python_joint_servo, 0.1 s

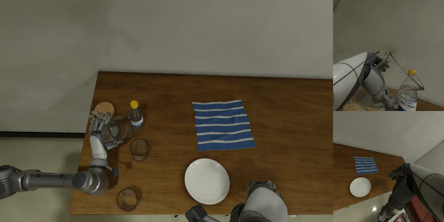R joints 98 68 -62 98 -98 87 -128, 618 -187 497, 0 0 -100, 100 0 0, 104, tips 9 -10 133, 25 112 135, 7 113 135, -11 113 131. L joints 14 33 -35 119 118 91 -60, 626 309 171, 91 26 -31, 2 -79 -61, 97, tips 9 8 132, 24 -108 136, 7 -102 136, -11 -106 132. Torso joints 925. Camera 450 -99 977, 41 33 -85, 70 -71 6
right.servo_j([1.708, 1.193, -1.081, 1.715, -1.706, 1.514, -2.228])
right.gripper.move(0.104)
right.move_thumb(0.009, -0.010, 0.133)
right.move_index(0.025, 0.112, 0.135)
right.move_middle(0.007, 0.113, 0.135)
right.move_ring(-0.011, 0.113, 0.131)
left.servo_j([0.240, 0.567, -0.614, 2.083, 2.065, 1.597, -1.049])
left.gripper.move(0.097)
left.move_thumb(0.009, 0.008, 0.132)
left.move_index(0.024, -0.108, 0.136)
left.move_middle(0.007, -0.102, 0.136)
left.move_ring(-0.011, -0.106, 0.132)
torso.move(0.925)

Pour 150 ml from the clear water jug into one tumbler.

right.servo_j([1.707, 1.197, -1.080, 1.721, -1.706, 1.513, -2.226])
left.servo_j([0.256, 0.590, -0.680, 2.053, 1.999, 1.597, -1.159])
left.gripper.move(0.082)
left.move_thumb(-0.002, -0.012, 0.132)
left.move_index(0.025, -0.092, 0.139)
left.move_middle(0.007, -0.088, 0.135)
left.move_ring(-0.011, -0.098, 0.132)
torso.move(0.926)
